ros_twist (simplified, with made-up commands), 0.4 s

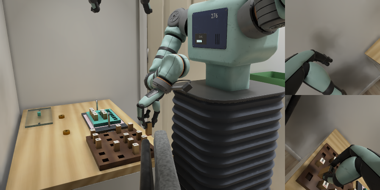R 362 82 83, 0 1 -100, 100 -4 0, 4, tips 13 26 104, 13 50 105, 6 37 58. L 498 268 401, 0 0 -100, -100 0 0, 81, tips 13 10 103, 18 -89 104, 3 -90 105. Base. Camera 638 671 350, -39 -89 -25, -92 40 -1

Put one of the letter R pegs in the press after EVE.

right_twist: {linear: {x: 0.041, y: -0.226, z: 0.035}, angular: {x: 0.00, y: 0.00, z: 0.00}}
right_gripper: {position: 0.000}
right_thumb: {thumb_x: 0.000, thumb_y: 0.000, thumb_z: 0.000}
right_index: {index_x: 0.000, index_y: 0.000, index_z: 0.000}
right_middle: {middle_x: 0.000, middle_y: 0.000, middle_z: -0.004}
left_twist: {linear: {x: 0.000, y: -0.001, z: 0.000}, angular: {x: 0.00, y: 0.00, z: 0.00}}
left_gripper: {position: 0.081}
left_thumb: {thumb_x: 0.000, thumb_y: 0.000, thumb_z: 0.000}
left_index: {index_x: 0.000, index_y: 0.000, index_z: 0.000}
left_middle: {middle_x: 0.000, middle_y: 0.000, middle_z: 0.000}
cmd_vel: {linear: {x: 0.000, y: 0.000}, angular: {z: 0.000}}
